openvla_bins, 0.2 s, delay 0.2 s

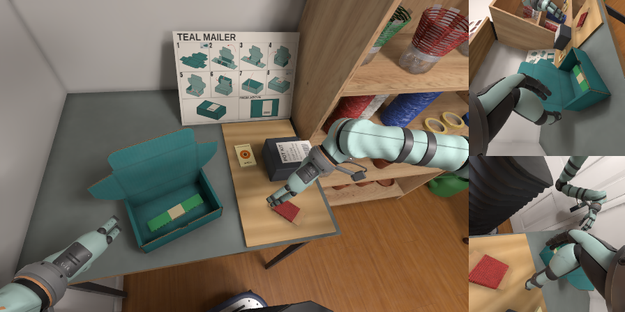R 126 91 578, -27 42 87, -76 46 -46, 76, tips 13 -5 105, 17 84 106, 3 83 106. L -252 160 445, -27 10 96, -65 71 -26, 36, tips 12 -15 104, 18 -64 106, 3 -64 105. Base. Camera 654, 11 -56 -82

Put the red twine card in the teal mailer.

137 140 147 133 120 116 241 128 128 128 128 128 128 128 128 128 128 128 128 128 128 128 115 128 128 128 128 128 128 128 128 128 128 128 128
